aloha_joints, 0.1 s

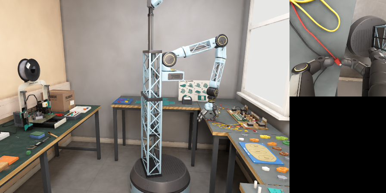R joints 7 67 -9 126 -39 -13 -139, 450 -113 7, -4 1 -100, -97 22 5, 17, tips 0 -22 157, 30 99 175, 0 18 159, -30 97 175. Torso joints 739. Base. Camera -506 -1774 635, 19 96 -21, 98 -19 0
[0.119, 1.163, -0.153, 2.204, -0.687, -0.225, -2.434, 0.11, 0.000, -0.022, 0.157, 0.030, 0.099, 0.175, 0.000, 0.018, 0.159, -0.030, 0.097, 0.175, 0.739, 0.000, 0.000, 0.000]

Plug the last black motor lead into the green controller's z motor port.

[0.119, 1.163, -0.153, 2.204, -0.687, -0.226, -2.434, 0.12, 0.000, -0.022, 0.158, 0.030, 0.118, 0.162, 0.000, 0.019, 0.160, -0.030, 0.116, 0.164, 0.739, 0.000, 0.000, 0.000]
